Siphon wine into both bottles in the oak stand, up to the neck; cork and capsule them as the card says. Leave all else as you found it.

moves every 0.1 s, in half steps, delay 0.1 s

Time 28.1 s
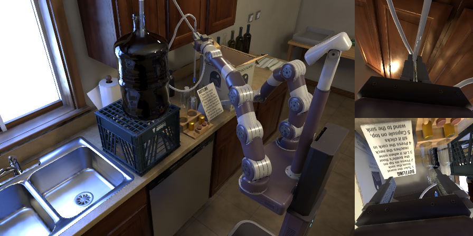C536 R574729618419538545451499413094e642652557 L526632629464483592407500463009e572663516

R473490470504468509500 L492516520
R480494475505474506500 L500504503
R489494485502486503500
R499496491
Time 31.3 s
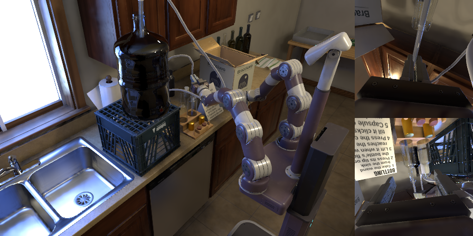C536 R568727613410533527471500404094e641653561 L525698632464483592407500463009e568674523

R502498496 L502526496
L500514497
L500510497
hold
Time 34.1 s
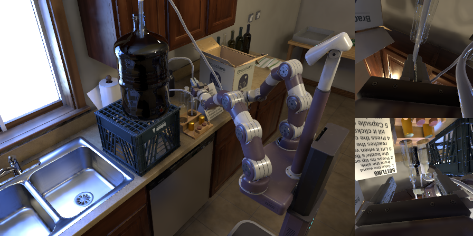C536 R569727613409533527471500404094e641653561 L525701632464481591407500463009e568675524

hold
hold
hold
hold
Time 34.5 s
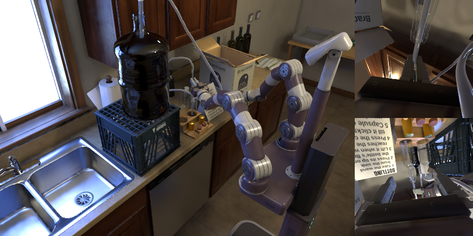C536 R569727613409533527471500404094e641653561 L525701632464481591407500463009e568675524

hold
hold
hold
hold
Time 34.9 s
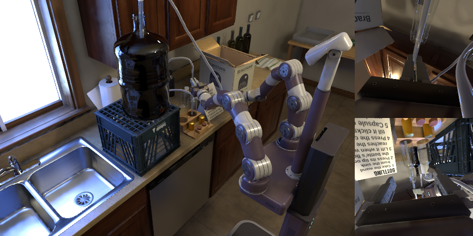C536 R569727613409533527471500404094e641653561 L525701632464481591407500463009e568675524

hold
hold
hold
hold
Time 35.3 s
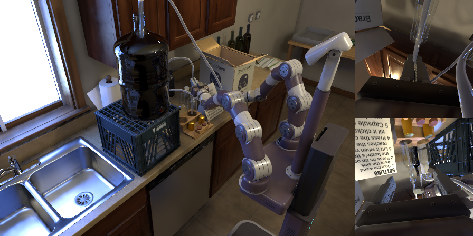C536 R569727613409533527471500404094e641653561 L525701632464481591407500463009e568675524

hold
hold
hold
hold
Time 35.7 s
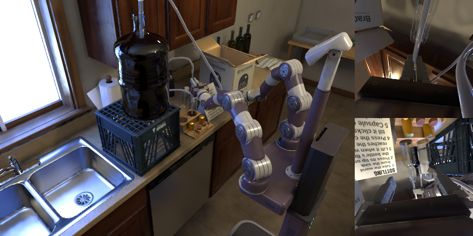C536 R569727613409533527471500404094e641653561 L525701632464481591407500463009e568675524

hold
hold
hold
hold
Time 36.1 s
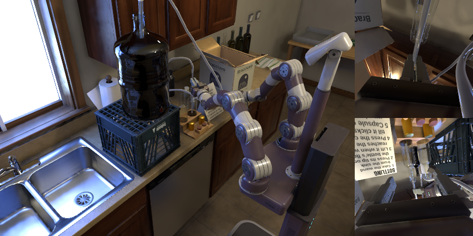C536 R569727613409533527471500404094e641653561 L525701632464481591407500463009e568675524

hold
hold
hold
hold
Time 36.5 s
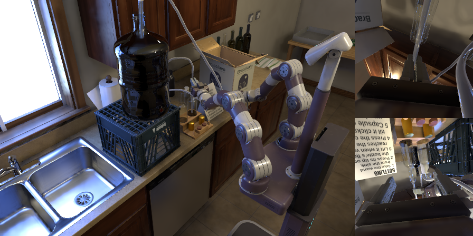C536 R569727613409533527471500404094e641653561 L525701632464481591407500463009e568675524

hold
hold
hold
hold
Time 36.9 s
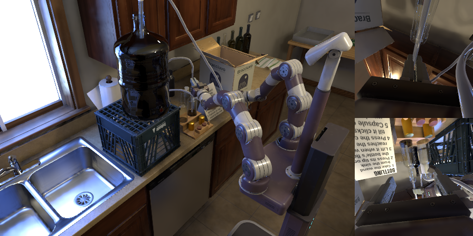C536 R569727613409533527471500404094e641653561 L525701632464481591407500463009e568675524

hold
hold
hold
hold
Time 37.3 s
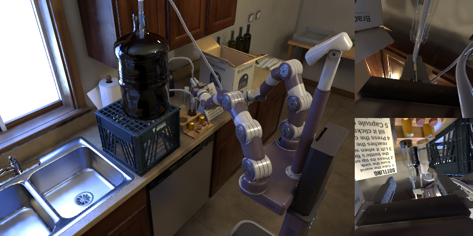C536 R569727613409533527471500404094e641653561 L525701632464481591407500463009e568675524

hold
hold
hold
hold
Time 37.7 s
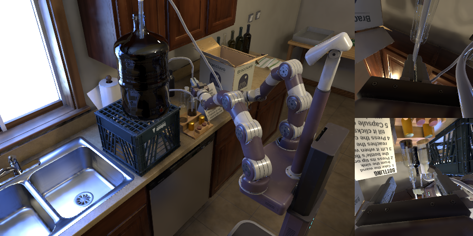C536 R569727613409533527471500404094e641653561 L525701632464481591407500463009e568675524

hold
hold
hold
hold
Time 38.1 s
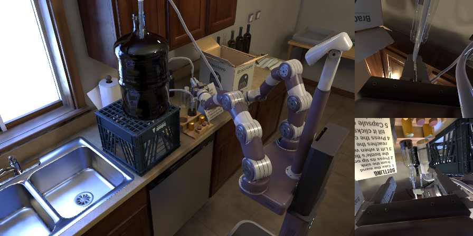C536 R569727613409533527471500404094e641653561 L525701632464481591407500463009e568675524

hold
hold
hold
hold
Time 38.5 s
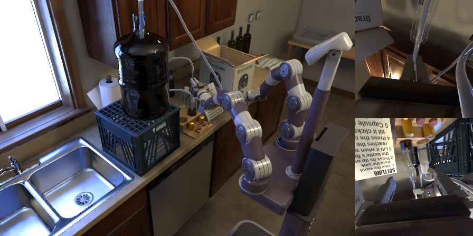C536 R569727613409533527471500404094e641653561 L525701632464481591407500463009e568675524

hold
hold
hold
hold
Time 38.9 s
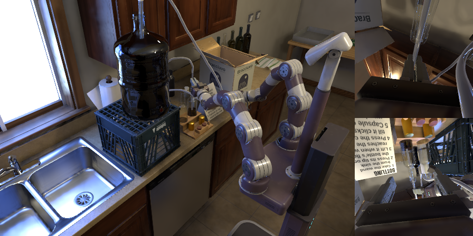C536 R569727613409533527471500404094e641653561 L525701632464481591407500463009e568675524

hold
hold
hold
hold
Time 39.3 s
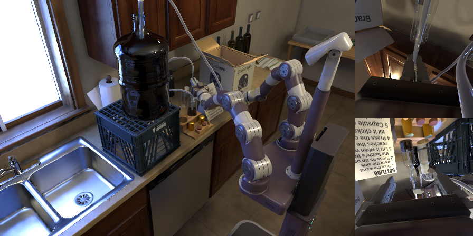C536 R569727613409533527471500404094e641653561 L525701632464481591407500463009e568675524

hold
hold
hold
hold
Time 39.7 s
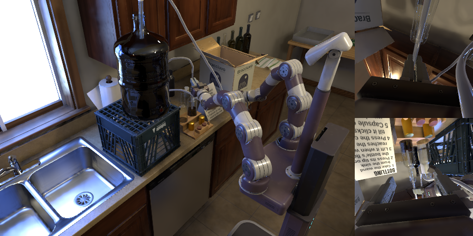C536 R569727613409533527471500404094e641653561 L525701632464481591407500463009e568675524

hold
hold
hold
hold
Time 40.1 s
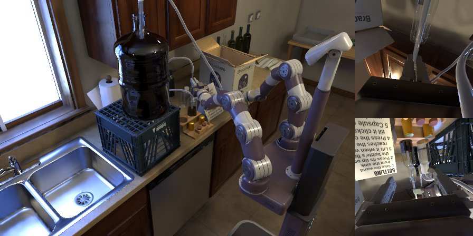C536 R569727613409533527471500404094e641653561 L525701632464481591407500463009e568675524

hold
hold
hold
hold
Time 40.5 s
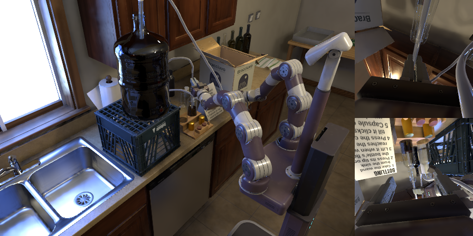C536 R569727613409533527471500404094e641653561 L525701632464481591407500463009e568675524

hold
hold
hold
hold
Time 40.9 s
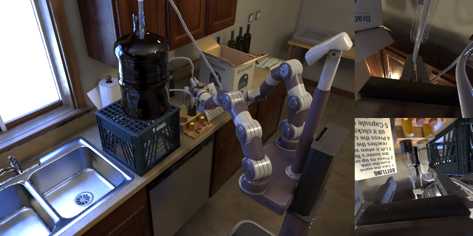C536 R569727613409533527471500404094e641653561 L525701632464481591407500463009e568675524

hold
hold
hold
hold
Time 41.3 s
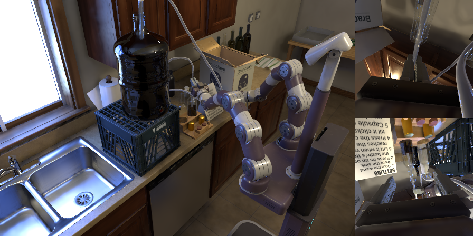C536 R569727613409533527471500404094e641653561 L525701632464481591407500463009e568675524

hold
hold
hold
hold
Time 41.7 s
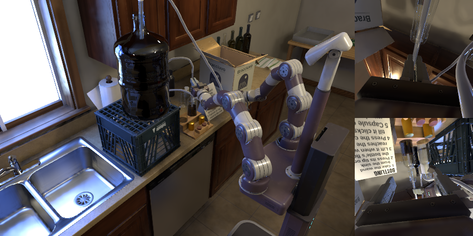C536 R569727613409533527471500404094e641653561 L525701632464481591407500463009e568675524

hold
hold
hold
hold
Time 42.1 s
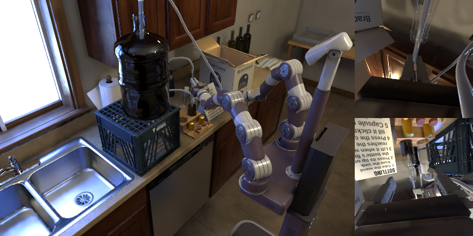C536 R569727613409533527471500404094e641653561 L525701632464481591407500463009e568675524

hold
hold
hold
hold
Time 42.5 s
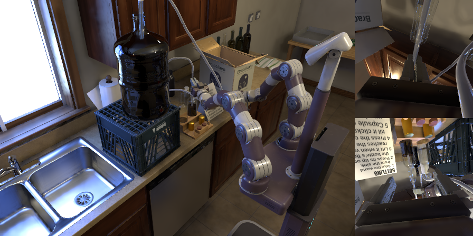C536 R569727613409533527471500404094e641653561 L525701632464481591407500463009e568675524

hold
hold
hold
hold
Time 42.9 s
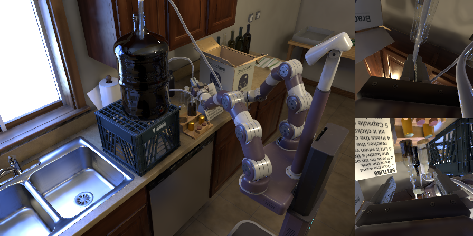C536 R569727613409533527471500404094e641653561 L525701632464481591407500463009e568675524

hold
hold
hold
hold
